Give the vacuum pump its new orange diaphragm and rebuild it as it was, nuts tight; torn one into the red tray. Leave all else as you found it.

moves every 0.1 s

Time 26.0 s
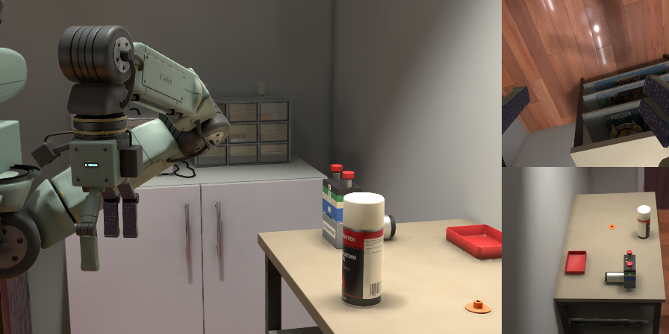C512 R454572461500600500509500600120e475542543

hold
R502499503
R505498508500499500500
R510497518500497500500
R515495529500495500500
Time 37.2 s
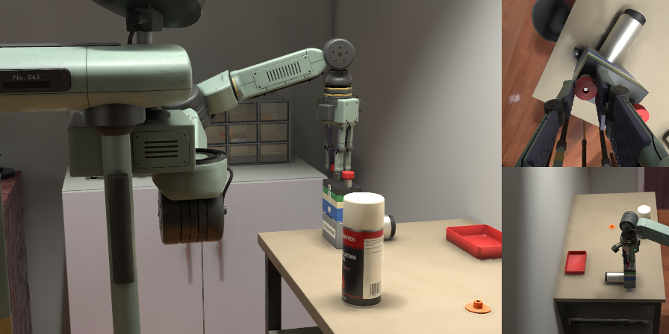C512 R547579643500600500574500433024e462548637

R500500500500442500500e499499499
R500500500500442500500e500500500
R500500500500442500500e500500500
R500500500500442500500e500502501
R500500500500442500500e501502501
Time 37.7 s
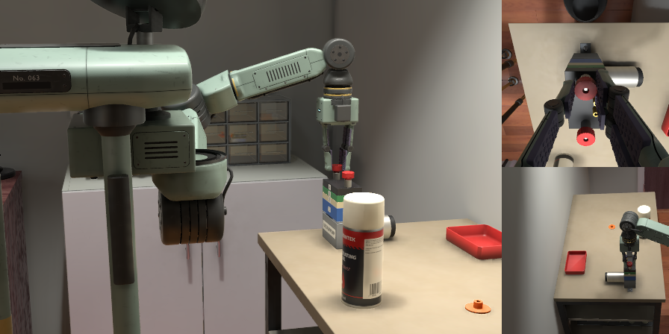C512 R547579643500600500595500531024e462548637

R500500500500443500500e500501501
R500500500500443500500e500500500
R500500500500442500500e500499500
R500500500500444500500e500499499
R499500500500457500500
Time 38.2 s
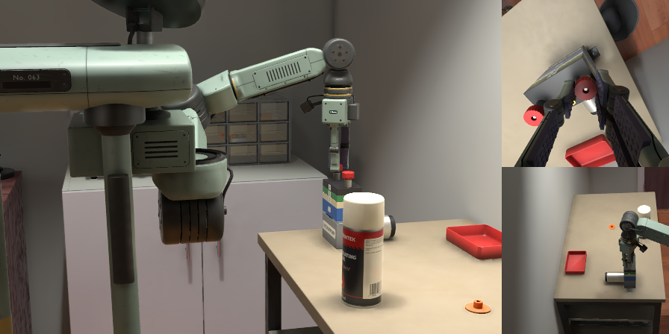C512 R547579643500600500525500597024e462548637

R499500500500478501500
hold
hold
R499500500500509500510
R499500500500519500508
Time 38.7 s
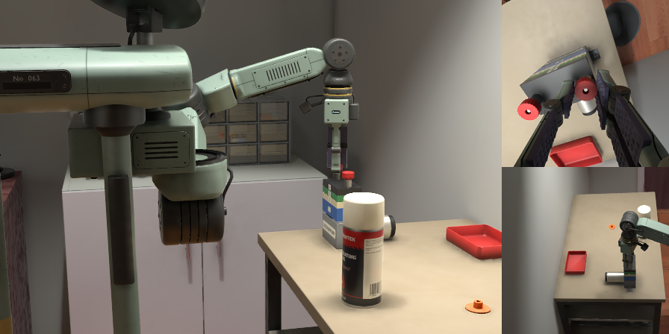C512 R547579643500600500522500597029e462547637

R500500500500535500500e501501501
R501500500500548500500
R500500500500556500500
R500501500500557500500e502504502
R500500500501558500500
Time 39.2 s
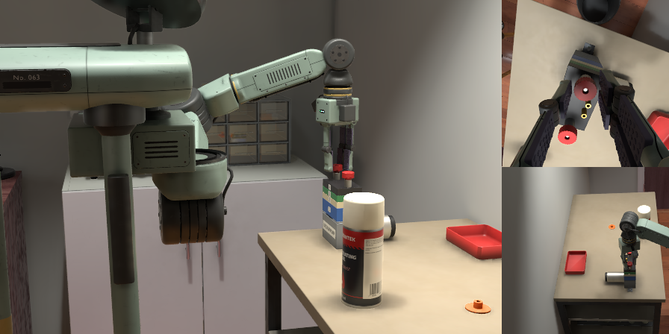C512 R547580643500600500590500543032e463551638

R499499500501556500500e499498499
R500500500500558500500e500500500
R500500501500557500500e499496498
R500500500500557500500
R500500500500557500500e500498499
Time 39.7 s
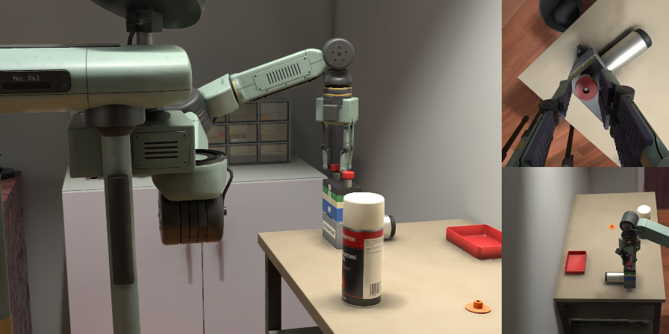C512 R547579643500600500583500444032e463551638

R500500500500558500500e501499500
R500500501500558500500e499497499
R500500500500557500500e501502501
R500500500500558500500e499498499
R500500500500558500500e501502501
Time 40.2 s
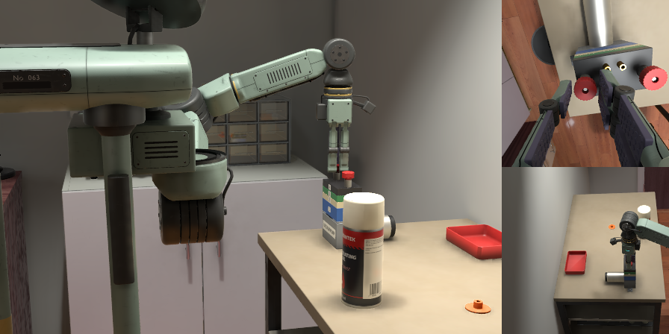C512 R547579643500600500493500400032e463550638

R500500500500558500500e499498499
R501500500500557500500e502502501
R500500500500557500500e499498499
R500500500500557500500e501502501
R500500500500556500500e499498499
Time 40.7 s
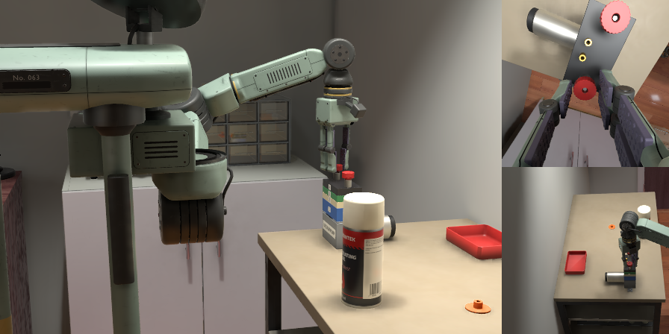C512 R547579643500600500410500455032e463550638

R501500499500558500500e501502501
R500500500500557500500e499498499
R500500500500558500500e500500500
R500500500500558500500e499498499
R500500499500558500500e501503501
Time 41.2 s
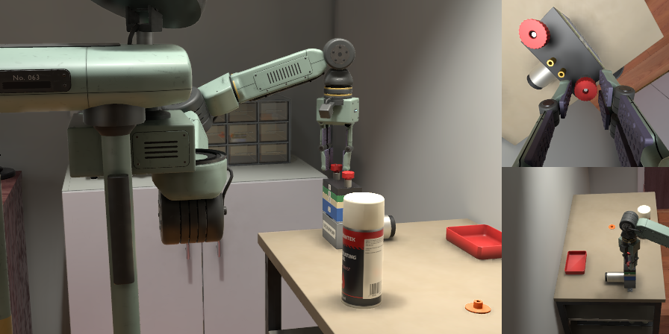C512 R547579643500600500416500555032e463550638

R500500500500556500500
R500500500500557500500e502504502
R500501500500554500500e500501501
R499500499500534500500
R500500500500514500500
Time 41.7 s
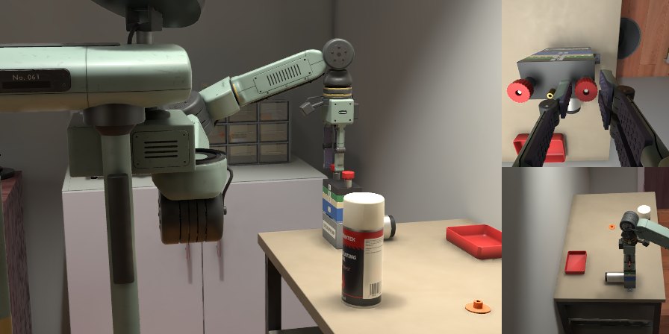C512 R547579643500600500483500599032e463553639

hold
R500500500
R500500500500498500468
R500500500500492500500
R500500500500483500500
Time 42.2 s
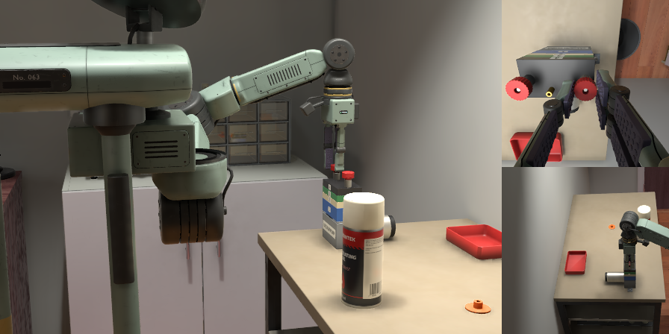C512 R547579643500600500476500597025e463553639

R500500500500467500500
R500500500500451500500
R500500500500444500500e497489495
R500500500500443500500e499496498
R500500500500442500500e501499500
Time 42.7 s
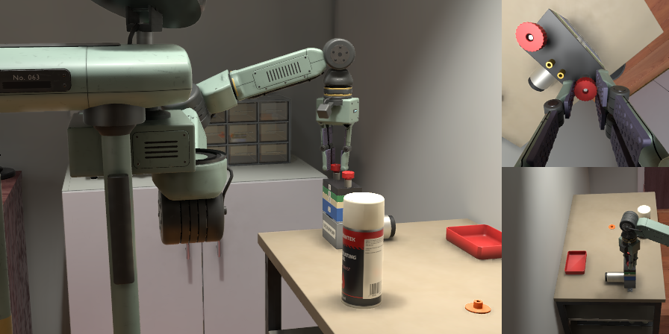C512 R547579643500600500409500541024e462548637

R500500500500442500500e501500500
R500500500500443500500e501502501
R500500500500442500500e501503501
R500500500500442500500e501502501
R500500500500443500500e500500500
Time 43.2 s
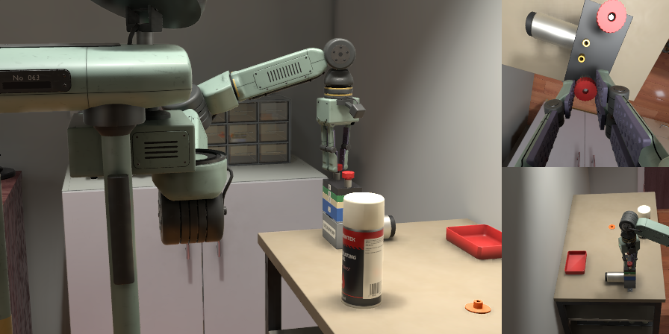C512 R547579643500600500418500443024e463549637

R500500500500443500500e499500500
R499500500500442500500e499500500
R499500500500443500500e499500500
R499500500500443500500e499500500
R499500500500442500500e499500500
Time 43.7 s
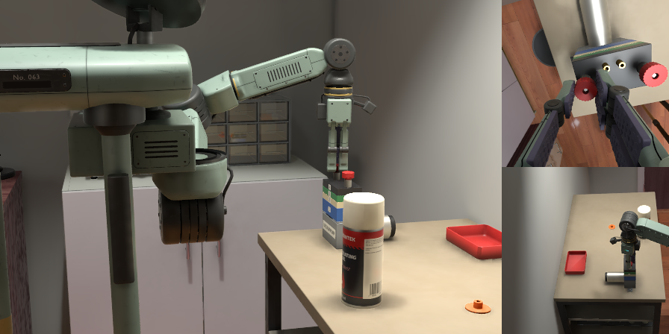C512 R547579643500600500498500400024e462548637

R499500500500443500500e499500500
R499500500500442500500e499500500
R499500500501443500500e499500500
R499500499501443500500e499500500
R499500499500443500500e499499499
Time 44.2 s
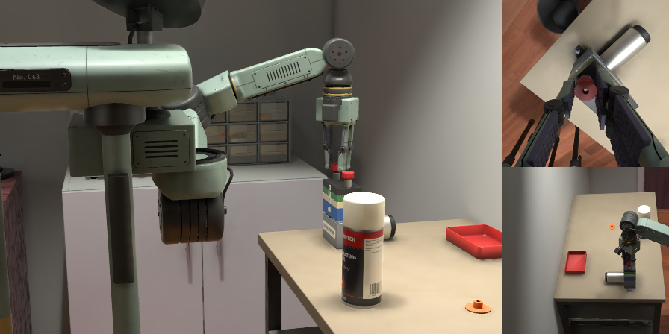C512 R547579643500600500590500456024e462549637

R500500499500442500500e500499499
R500500499500442500500e501500500
R500500500500443500500e501500500
R500500500500442500500e500500500
R500500499500443500500e500500500
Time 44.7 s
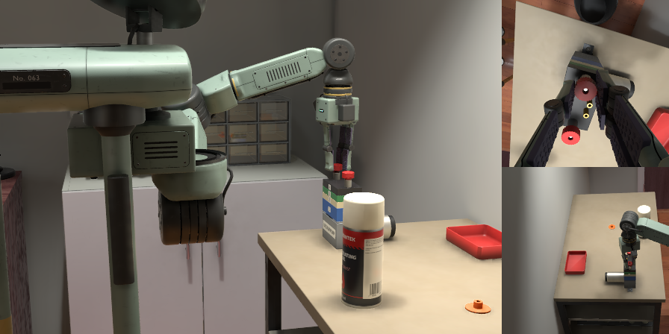C512 R547579643500600500583500556024e462548637

R500500499500442500500e500499500
R500500499500443500500e500499500
R500500500500445500500e499498499
R500500500500464500500
hold
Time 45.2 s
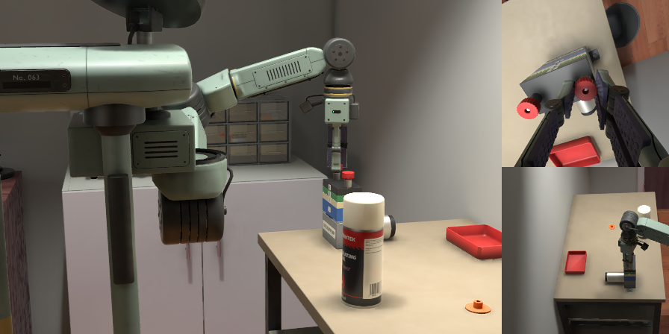C512 R547579643500600500515500599024e462547637

hold
hold
R500500500500508500510
R500500500500518500508
R500500500500535500500e500502501
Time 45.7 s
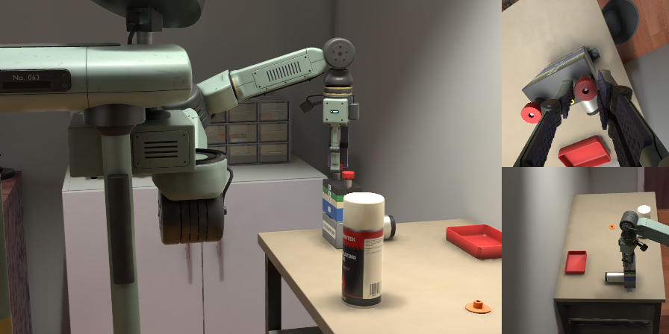C512 R547579643500600500532500595032e462548637

R500500500500548500500
R499500500500555500500e503509504
R500501500500557500500e501503501
R500500500500557500500
R499499500500556500500e500497499
